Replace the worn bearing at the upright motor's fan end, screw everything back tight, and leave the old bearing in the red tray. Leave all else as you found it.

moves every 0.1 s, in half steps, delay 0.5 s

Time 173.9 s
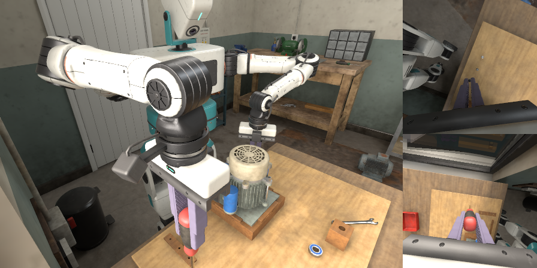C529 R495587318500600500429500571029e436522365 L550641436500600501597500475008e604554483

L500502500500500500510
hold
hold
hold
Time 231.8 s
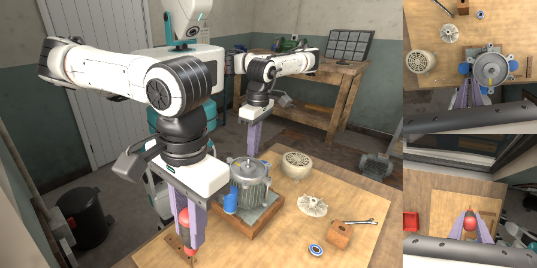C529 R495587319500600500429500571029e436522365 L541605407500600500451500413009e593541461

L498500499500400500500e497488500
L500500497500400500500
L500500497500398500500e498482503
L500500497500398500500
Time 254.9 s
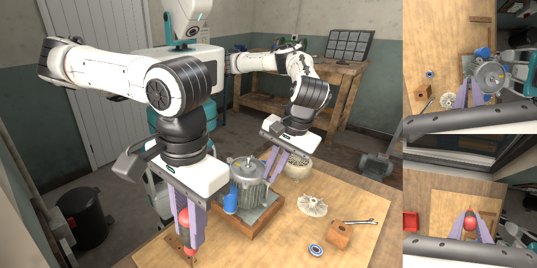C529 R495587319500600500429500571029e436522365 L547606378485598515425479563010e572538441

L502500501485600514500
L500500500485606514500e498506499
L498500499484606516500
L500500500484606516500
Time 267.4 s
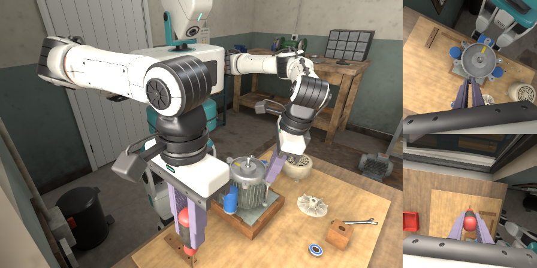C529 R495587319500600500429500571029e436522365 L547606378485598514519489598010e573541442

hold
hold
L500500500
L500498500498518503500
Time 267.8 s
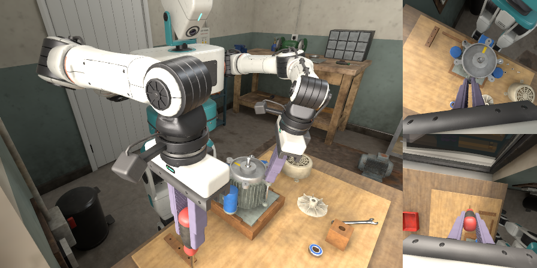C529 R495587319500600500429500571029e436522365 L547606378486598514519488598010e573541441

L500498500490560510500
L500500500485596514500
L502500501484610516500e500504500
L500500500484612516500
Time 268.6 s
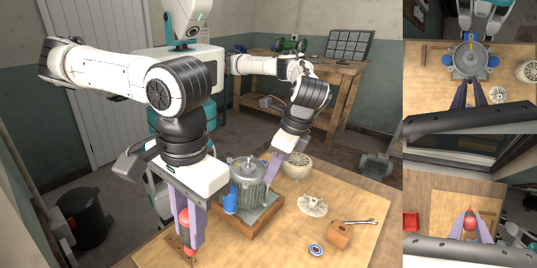C529 R495587319500600500429500571029e436522365 L547606378485598515574501568018e573543441

L500500500484612516500
L500500500484610516500e498502499
L500500500483610517500
L500498500483612517500
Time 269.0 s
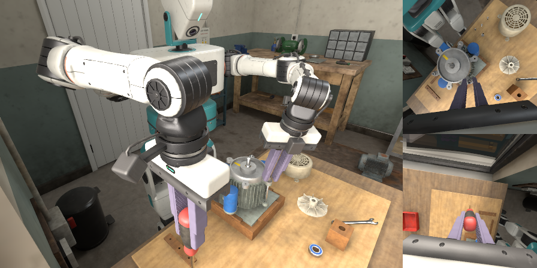C529 R495587319500600500429500571029e436522365 L547606378485598515598516489018e573545441

L500500500484612516500
L498500499482610515500e500500500
L500502500483610517500
L502500501483610517500
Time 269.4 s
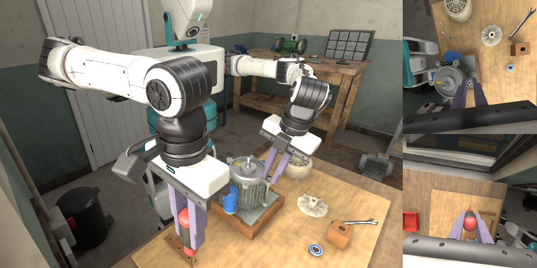C529 R495587319500600500429500571029e436522366 L547606378485598515553520418018e573546441

L500500500483610517500
L500500500482612515500e500500497
L500500500482612515500
L500500500485594514491
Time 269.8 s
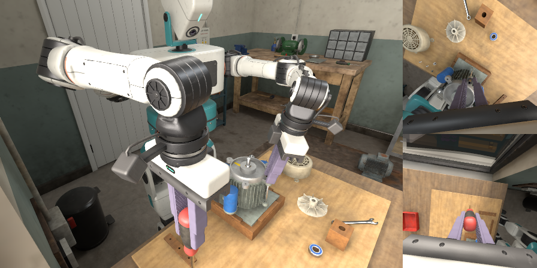C529 R495587319500600500429500571029e436522366 L547606378485598515471510405018e573548441

L500500500491550509500
hold
hold
hold
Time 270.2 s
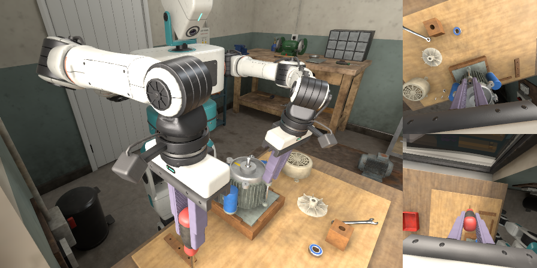C529 R495587319500600500429500571029e436522365 L547606378486598515409493460018e573549441

hold
L500500500504482498500
L500500500510438492500e498494499
L500500500515404486500
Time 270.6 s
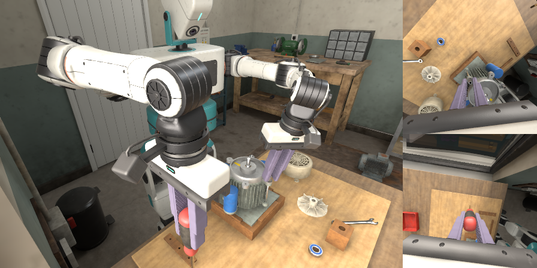C529 R495587319500600500429500571029e436522365 L547606378485598514403488481011e574549441

L500500500516392484500
L500500500516390484500e502490501
L500500500517388483500
L500500500517388483500
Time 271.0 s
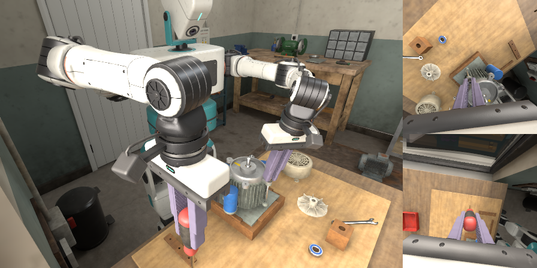C529 R495587319500600500429500571029e436522365 L547606378485598515409492460010e573549441

L500500500517390483500
L500500500519390484500e496492499
L500500500519388484500
L501502498517388483500
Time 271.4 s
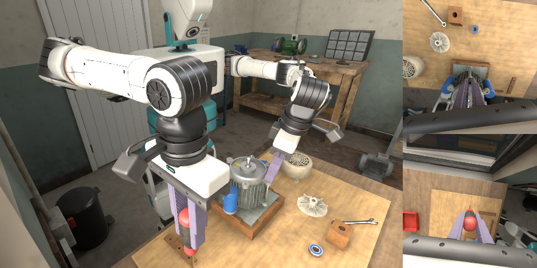C529 R495587319500600500429500571029e436522366 L547606378485598514469509405010e573547441

L501502498516390484500e500490500
L501502498516390484500
L501502498517388483500
L501502498519388484500
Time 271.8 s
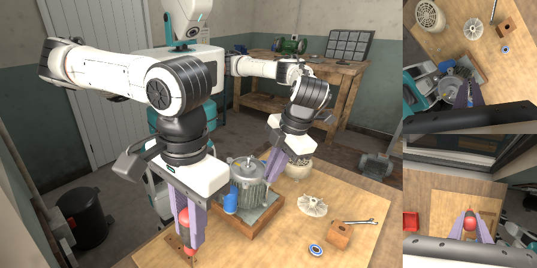C529 R495587319500600500429500571029e436522366 L547606378485598515552520417011e573546441

L501502498516388484500e500490500
L501502498516388484500
L501502498516390484500
L501502498516390484500e498490499
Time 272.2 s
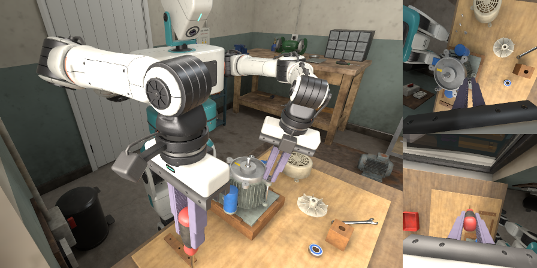C529 R495587319500600500429500571029e436522366 L547605378486598514598516487010e573545441

L501502498517388483500
L500502500515406486500
L500500500507450493500
hold
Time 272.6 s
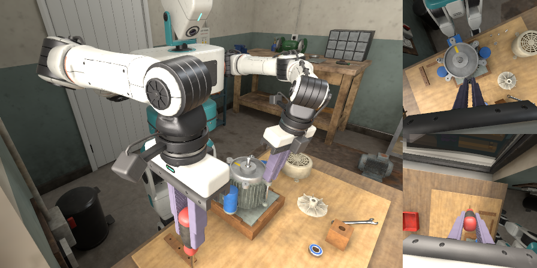C529 R495587319500600500429500571029e436522365 L547606378485598515575501566010e573543441

hold
L501500498500500500508
hold
hold
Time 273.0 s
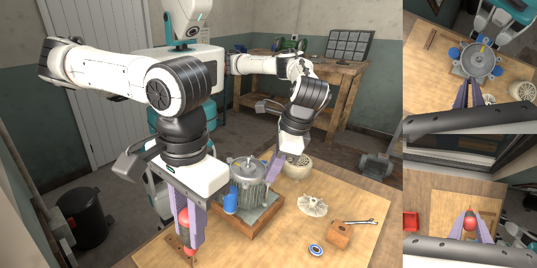C529 R495587319500600500429500571029e436522365 L547606378485598515520488597010e573542441

hold
L499500502500504500500
L499500502494538505500
L500500500488582511500e500502500
L500500500484606516500
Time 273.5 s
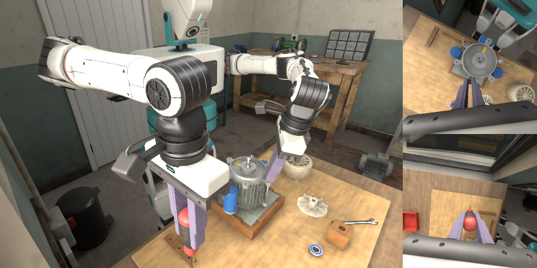C529 R495587319500600500429500571029e436522365 L547606378485598514519489598018e573542441

L500500500484612516500
L502500501484610516500e500508497
L500500500484610516500
L500500500483612517500
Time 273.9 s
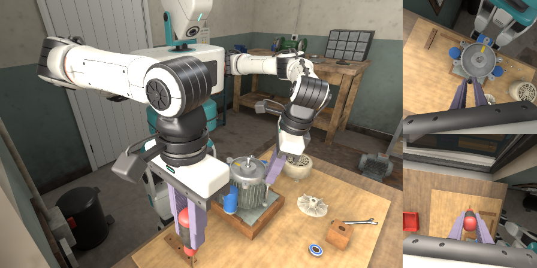C529 R495587319500600500429500571029e436522365 L547606378485598514539493592018e573542441

L500502500483612517500e502504501
L500500500484610516500
L500498500482610515500
L500500500481612516500
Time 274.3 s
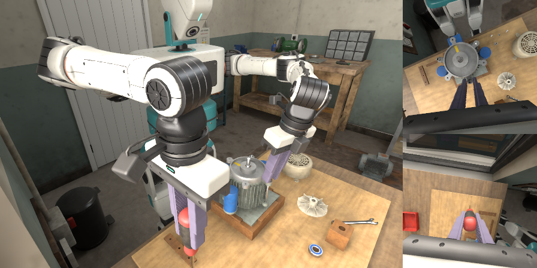C529 R495587319500600500429500571029e436522365 L547606378485598515594509532018e573544441

L500502500484612516500e498506499
L500500500484610516500
L500500500484610516500
L500500500483610517500e502502504
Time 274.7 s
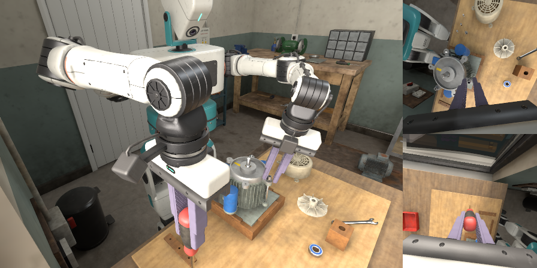C529 R495587319500600500429500571029e436522366 L547606378485598515583520449018e573546441

L500500500483612517500
L500500500482612515500
L500500500484610516500
L500500500483610517500e502500501
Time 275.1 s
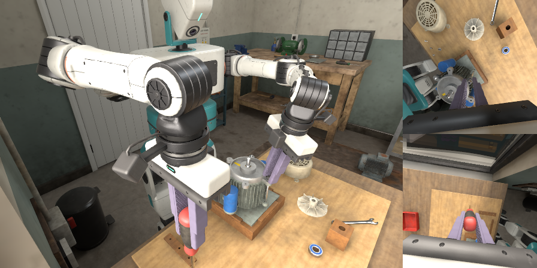C529 R495587319500600500429500571029e436522365 L547606378485598515513517402018e573548441

L500500500483608517491
L500500500488572511500
L498500499495528504500
hold
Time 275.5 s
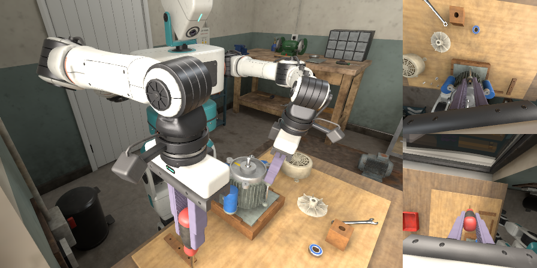C529 R495587319500600500429500571029e436522366 L547606378486598515433501425018e573549440

hold
hold
L502500501500496500500
L502500501506462495500
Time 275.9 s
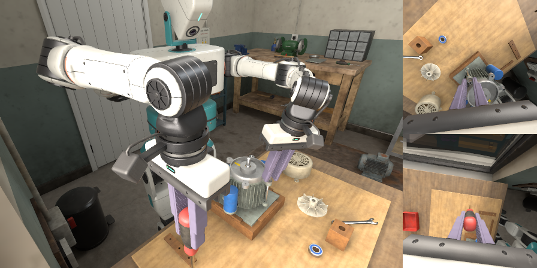C529 R495587319500600500429500571029e436522365 L547606378485598514403488480018e573549441

L502500501514418488500
L500500500516394484500e500492503
L500500500516390484500
L500500500516390484500
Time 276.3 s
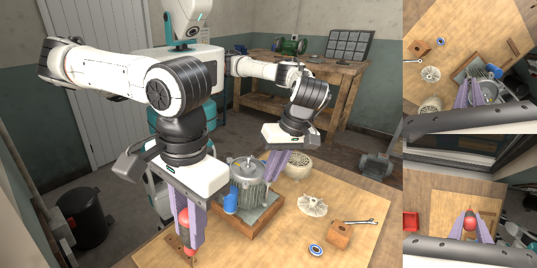C529 R495587319500600500429500571029e436522365 L547606378485598514403488481010e573549441

L500500500519388484500
L500500500519388484500e497488500
L500500500517390483497
L500500500517390483507
